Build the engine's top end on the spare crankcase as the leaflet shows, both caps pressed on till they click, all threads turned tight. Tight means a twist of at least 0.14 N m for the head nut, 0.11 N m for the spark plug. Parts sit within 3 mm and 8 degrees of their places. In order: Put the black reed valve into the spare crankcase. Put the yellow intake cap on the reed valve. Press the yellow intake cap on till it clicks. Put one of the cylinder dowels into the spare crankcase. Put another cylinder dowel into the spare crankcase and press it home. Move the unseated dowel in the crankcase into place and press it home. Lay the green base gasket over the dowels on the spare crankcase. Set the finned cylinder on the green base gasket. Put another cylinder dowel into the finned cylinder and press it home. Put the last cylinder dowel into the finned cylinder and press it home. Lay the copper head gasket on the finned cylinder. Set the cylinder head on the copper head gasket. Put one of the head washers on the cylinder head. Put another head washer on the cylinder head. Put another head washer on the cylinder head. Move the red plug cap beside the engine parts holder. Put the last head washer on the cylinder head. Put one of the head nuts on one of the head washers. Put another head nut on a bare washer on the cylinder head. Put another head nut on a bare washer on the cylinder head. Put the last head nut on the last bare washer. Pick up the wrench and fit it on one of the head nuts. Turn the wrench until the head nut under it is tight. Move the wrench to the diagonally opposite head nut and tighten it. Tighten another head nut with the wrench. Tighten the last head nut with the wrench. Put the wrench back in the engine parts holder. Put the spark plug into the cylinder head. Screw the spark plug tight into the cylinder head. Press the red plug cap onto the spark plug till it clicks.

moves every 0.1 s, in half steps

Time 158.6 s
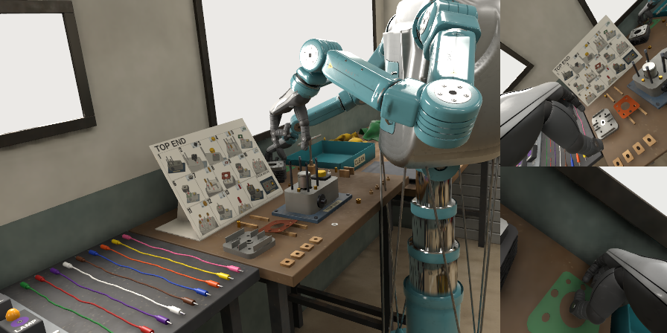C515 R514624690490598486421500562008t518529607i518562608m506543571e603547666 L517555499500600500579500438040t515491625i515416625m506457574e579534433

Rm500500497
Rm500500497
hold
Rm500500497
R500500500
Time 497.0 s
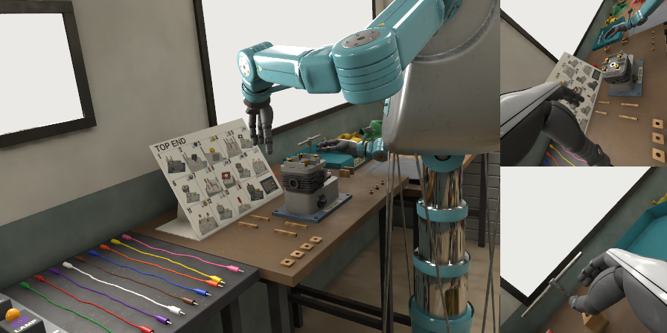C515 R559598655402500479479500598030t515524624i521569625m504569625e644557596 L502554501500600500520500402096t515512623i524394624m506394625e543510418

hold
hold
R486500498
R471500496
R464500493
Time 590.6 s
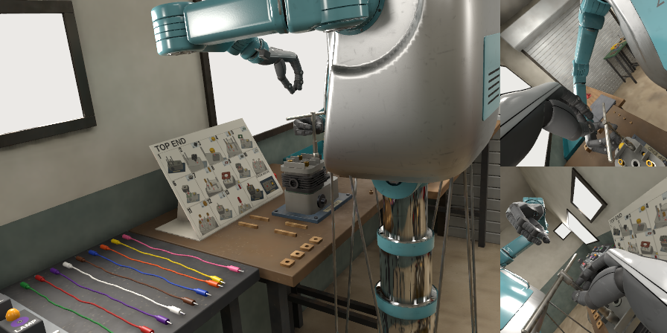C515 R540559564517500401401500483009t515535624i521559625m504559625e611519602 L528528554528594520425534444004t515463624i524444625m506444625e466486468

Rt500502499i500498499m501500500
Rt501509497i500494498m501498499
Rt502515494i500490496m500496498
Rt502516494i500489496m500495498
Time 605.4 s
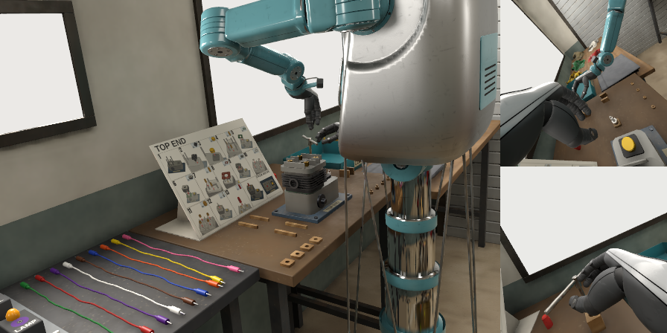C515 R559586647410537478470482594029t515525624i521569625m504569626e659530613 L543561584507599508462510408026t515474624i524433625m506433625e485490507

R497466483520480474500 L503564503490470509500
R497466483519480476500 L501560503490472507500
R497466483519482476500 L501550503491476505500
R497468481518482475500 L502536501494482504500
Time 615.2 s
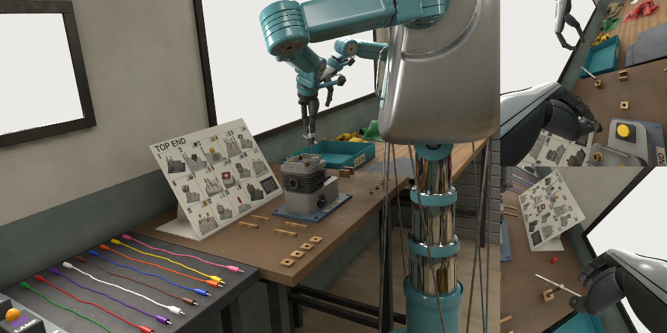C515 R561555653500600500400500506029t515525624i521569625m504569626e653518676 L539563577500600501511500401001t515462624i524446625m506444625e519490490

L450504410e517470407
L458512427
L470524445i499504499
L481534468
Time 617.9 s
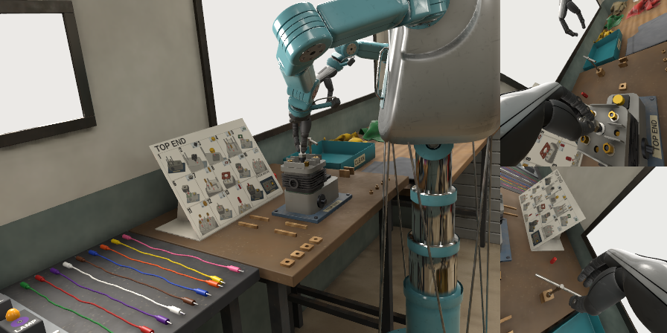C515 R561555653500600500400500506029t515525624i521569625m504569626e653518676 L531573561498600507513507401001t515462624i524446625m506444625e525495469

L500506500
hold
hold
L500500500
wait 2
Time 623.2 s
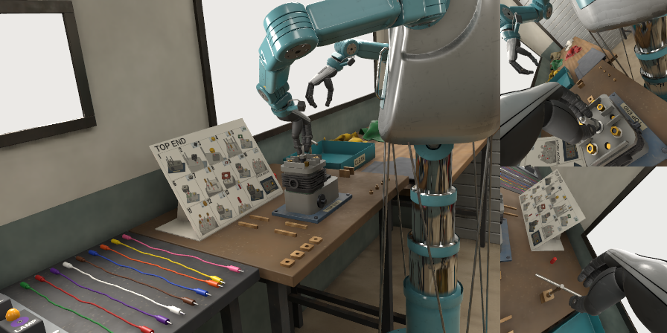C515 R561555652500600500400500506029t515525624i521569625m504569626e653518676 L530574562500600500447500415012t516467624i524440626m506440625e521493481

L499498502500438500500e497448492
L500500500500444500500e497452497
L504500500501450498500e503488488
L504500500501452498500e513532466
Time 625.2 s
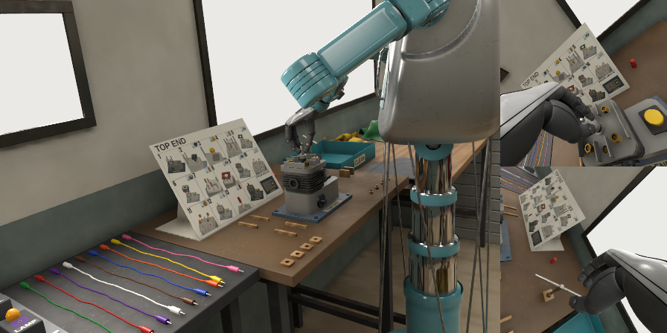C515 R561555652500600500400500506029t515525624i521569625m504569626e653518676 L531574562500600500587500450002t516465624i524447625m506447624e529518482

L502500501500606500500i497509496
L500500500501606498500t500485495m499506497e493428442
L500500500501602498500
L501500498501598498500
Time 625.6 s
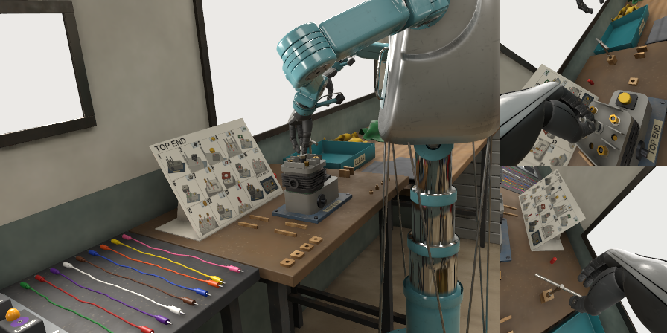C515 R561555653500600500400500506029t515525624i521569625m504569626e653518676 L531574562500600499530499405001t516463624i524447625m505448624e527504471

L500500500500584500500
L500498500500566500500
L500498500500556500500e475432541
L498500499500554500500t499491497i498508497m501504498e482458540
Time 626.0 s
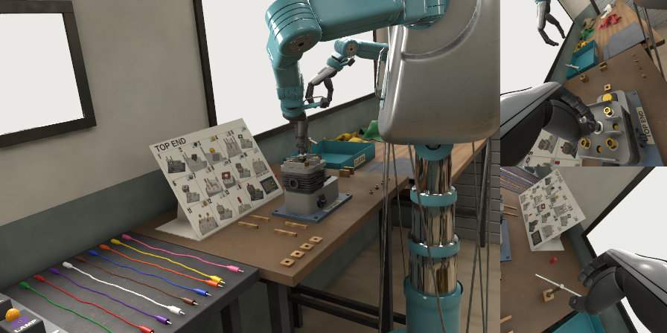C515 R561555653500600500400500506029t515525624i521569625m504569626e653518676 L531574562500600500482500402001t516463624i524447625m505448624e522490476

L497500501499556502500t499492498m501503499e495506515
L497498501500562500500t499490497e505548504
L498498499501566498500t499487495i497509496m500504498e506556507
L500500500500576500500t499486495i497510496m500505497
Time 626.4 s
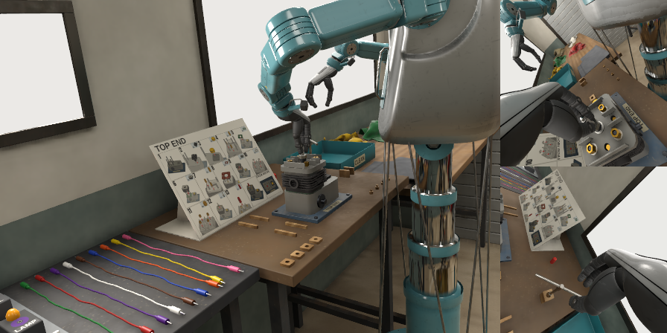C515 R561555652500600500400500506029t515525624i521569625m504569626e653518676 L530574562500600500442500419001t516463624i524446626m506447624e522495479

L500500500500590500500
L500500500500602500500
L500500500500606500500t498487495
L501500498500606500500e494500593
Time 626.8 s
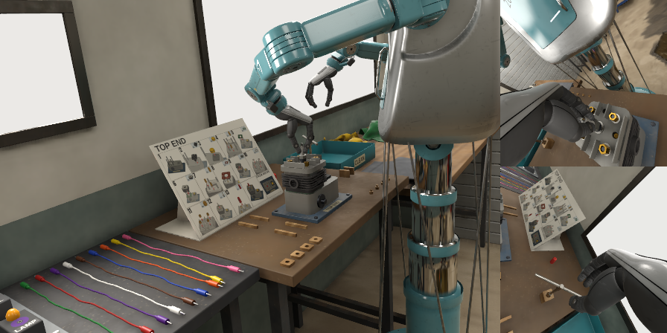C515 R561555653500600500400500506029t515525624i521569625m504569626e653518676 L530574562500600500405500469001t516463624i524446626m506447624e520501494

L501498498500604500500
L501498498499604502500m500504498
L501498498499604502500e507490582
L501498498499578502500
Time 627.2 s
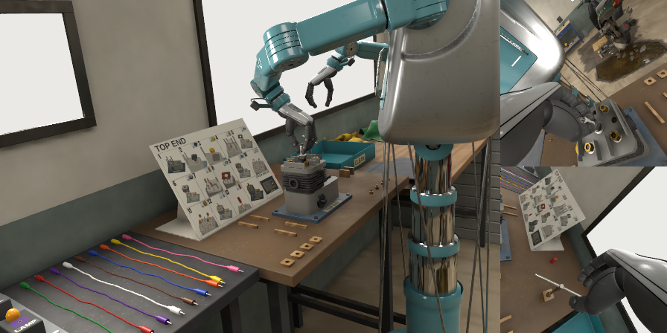C515 R561555653500600500400500506029t515525624i521569625m504569626e653518676 L531574562500600500413500550001t516463624i524447626m506447624e521500512

L499498497500536500500
L499498497500508500500
hold
hold
L500500500500500500500
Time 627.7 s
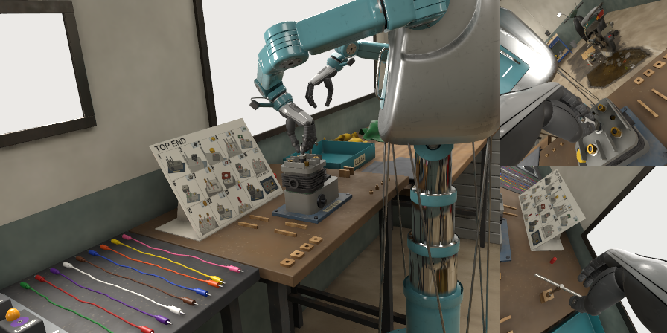C515 R561555653500600500400500506029t515525624i521569625m504569626e653518676 L531574562500600500418500557001t516463624i524447626m506447624e521499516

hold
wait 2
Lt498489496i498508497m500503499
L499498497t499496499i499503499m500501500
Lt500501500i500499500m500499500
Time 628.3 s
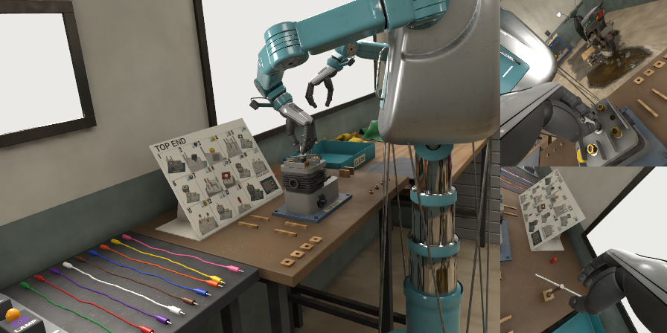C515 R561555653500600500400500506029t515525624i521569625m504569626e653518676 L531574562501600500418500557002t516464624i524446626m506447625e521499516

L499500497499492502500t500501500i500499500
L501500498499458502500t500502500i500498500m500498500
L501500498500420500500t500502500i500498500m500498500
L498500499501400498500t500503500i499497500m500497500e493502418
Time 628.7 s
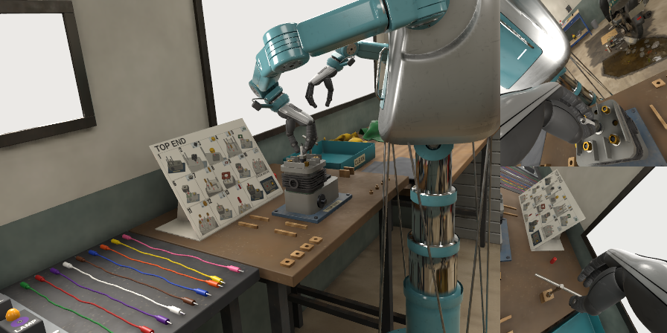C515 R561555653500600500400500506029t515525624i521569625m504569626e653518676 L531574562500600500405500532007t516466624i524444626m506444625e521501509

L498502499500394500500m500497500
L500500500500394500500t500500499i500498500
L502500501501394498500t500498500m500499499e506494402
L500500500501394498500
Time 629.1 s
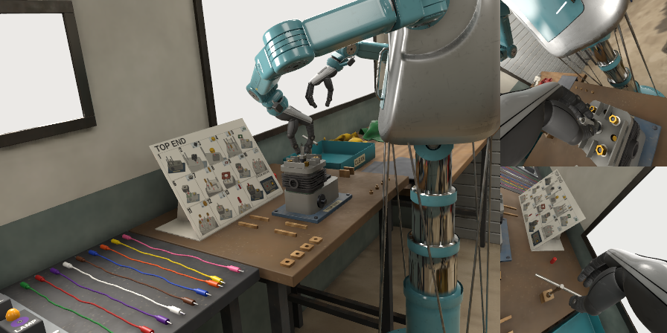C515 R561555653500600500400500506029t515525624i521569625m504569626e653518676 L530574562500600499414499450010t516467624i524442626m506441624e520500491

L500498500503396499500t500499500i500497499m500498500
L502498501502408501500i500497500m500498501e511476435
L502500501500422500500t499501500e504464460
L499500502501430498500
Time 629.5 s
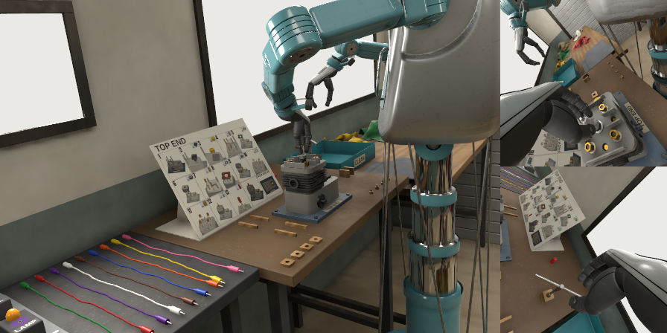C515 R561555653500600500400500506029t515525624i521569625m504569626e653518676 L530574562499600499460499408012t516466624i524439626m506440625e522495478

L502500501501434498500e509496469
L504498500501434498500e522538460
L502500501500434500500e531566455
L498500499500422500500e538582464
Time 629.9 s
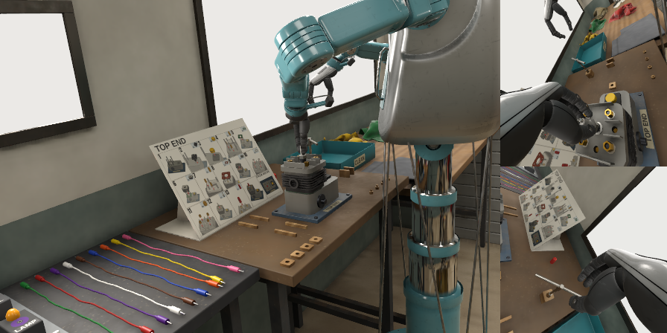C515 R561555652500600500400500506029t515525624i521569625m504569626e653518676 L531574562501600499506499400013t515467624i524439626m506440625e526500471

L496500500499410502500
L496500500501400503500
L497498503501396503500
L499498502502394501500
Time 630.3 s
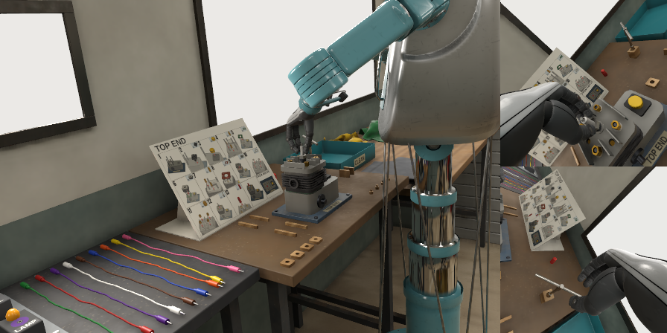C515 R561555653500600500400500506029t515525624i521569625m504569626e653518676 L531574562501600500570499429013t515467624i524439626m506440625e532516471

L499500502502394501500i500502499e513568576
L499502502499394502500t500496500i500506499m500504500
L499502502497396501500i500506500
L502500501497426501500t500501500m500505500
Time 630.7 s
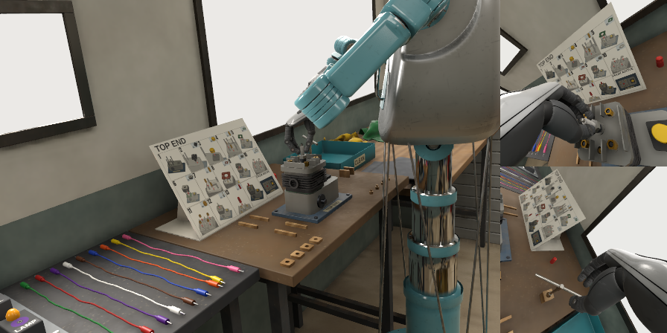C515 R561555653500600500400500506029t515525624i521569625m504569626e653518676 L531574562500600501600500495007t514466624i524444625m506443625e536530487

L502500501497468501500i499505500m500505500
L500502500497522501500i499505500m500505500e489482484
L500502500498570499500m500505500
L501500498500598500500t501495499i499502499m500501499
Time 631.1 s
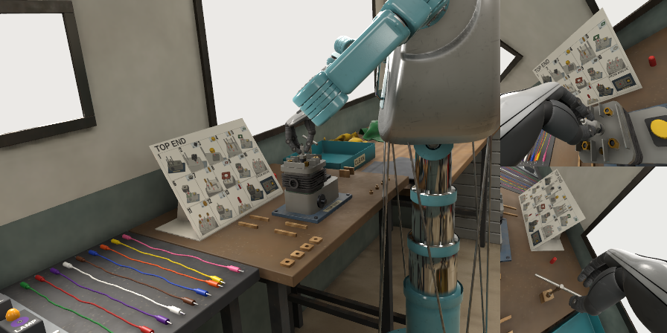C515 R561555653500600500400500506029t515525624i521569625m504569626e653518676 L530574562500600500596500471005t515468624i524447626m506448625e535529486

L503500499500604500500t501490498i499503498m500501498e481434410
L503500499500606500500t501486496i498506497m500503497
L502500501501606498500t501485495i498510496m499505497
L502500501501604498500
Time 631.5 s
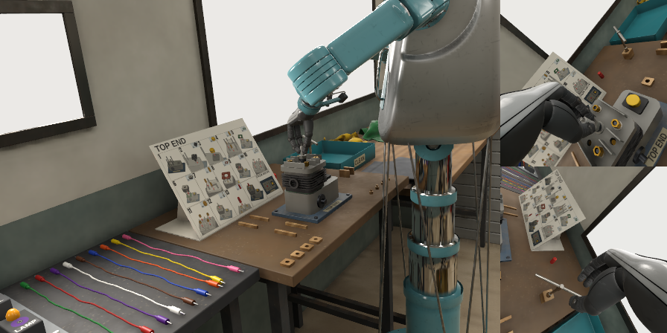C515 R561555653500600500400500506029t515525624i521569625m504569626e653518676 L531574562500600500550500413001t516463623i524446626m506448624e532515470

L503500499501600498500i498511496m499505498e476426485
L502500501501590498500t500487496m500505498
L500498500500578500500t501486496i497508497e467430525
L500498500500572500500i497508497
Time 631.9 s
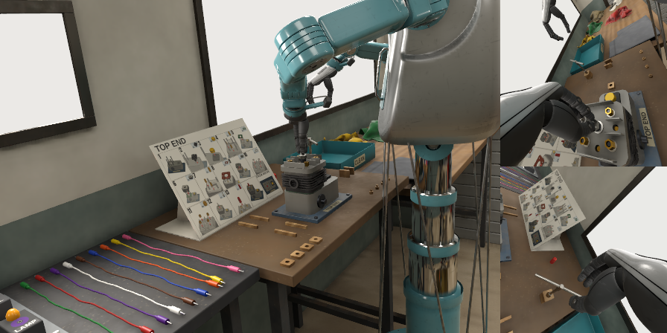C515 R561555653500600500400500506029t515525624i521569625m504569626e653518676 L531574561500600500490500401000t517462624i524446626m506449624e526501470

L500500500500572500500
L499500502500574500500e490510533
L501500503500578500500
L502500501500586500500
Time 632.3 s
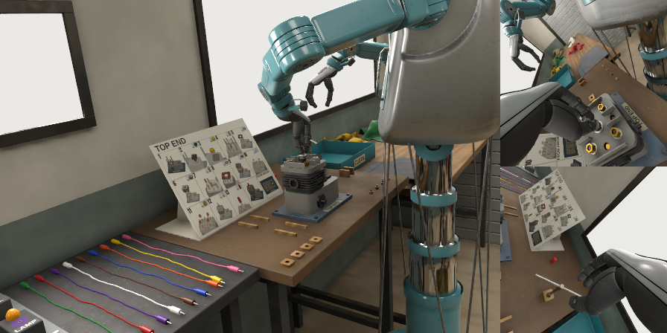C515 R561555652500600500400500506029t515525624i521569625m504569626e653518676 L530574562500600500440500420000t518462624i524446626m506449624e523500478

L502500501500598500500
L502500501500604500500t498487495i497511496
L502500501500606500500e489504594
L503500499500604500500
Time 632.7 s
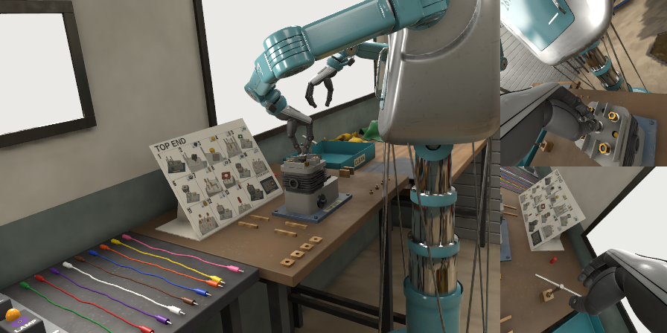C515 R561555653500600500400500506029t515525624i521569625m504569626e653518676 L530574562500600500404500472000t518462624i524446626m506450624e521503494

L503500499500604500500
L503500499499606502500e504492589
L501500498499604502500
L501498498499572502500
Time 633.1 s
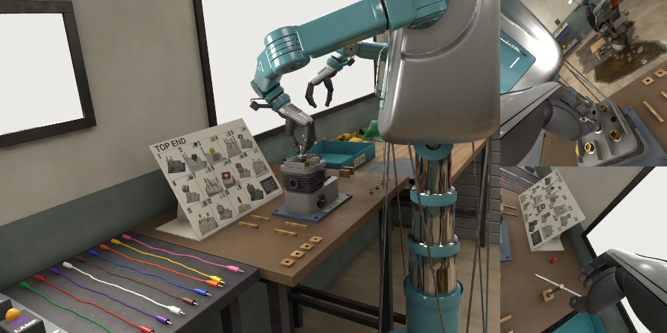C515 R561555653500600500400500506029t515525624i521569625m504569626e653518676 L531574562501600500411500545000t518462624i524446626m506450624e521502512

hold
L501498498500506500500
hold
hold
L501500498499500502500t498492497i499506498m500502499
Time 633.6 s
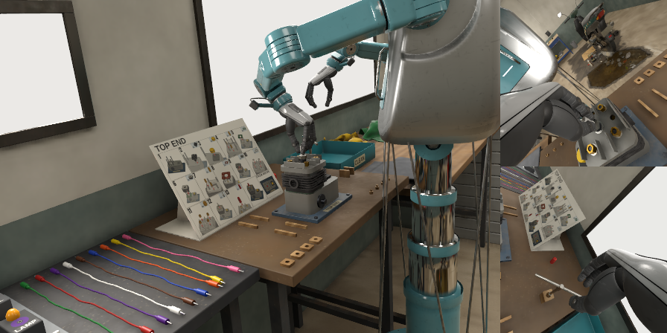C515 R561555653500600500400500506029t515525624i521569625m504569626e653518676 L531574562501600500418501557000t518462624i524446626m506450624e522502515

Lt500499500i500501500m500501500
Lt500501500i500499500m500499500
L499500497500492500500t500501500i499498500m500498500
L499502497500458500500t500501500i499498500m500497500e494500469
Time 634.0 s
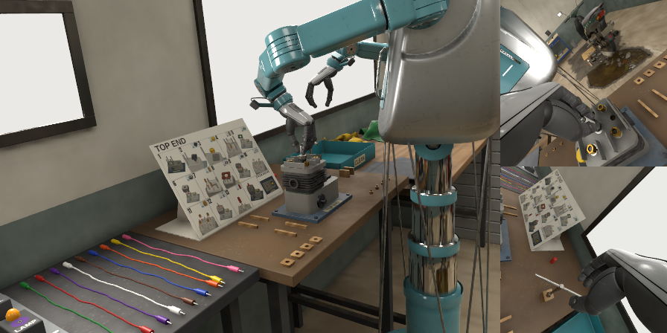C515 R561555653500600500400500506029t515525624i521569625m504569626e653518676 L531574562500600500418500557002t518464624i525445626m506449624e522502515

L499502497500420500500t500502500i499497500m500496500
L499500497500400500500t500504499i500496499m500495500
L499500497500394500500m500495500e497502407
L499500497502394501500t500501500i500498500
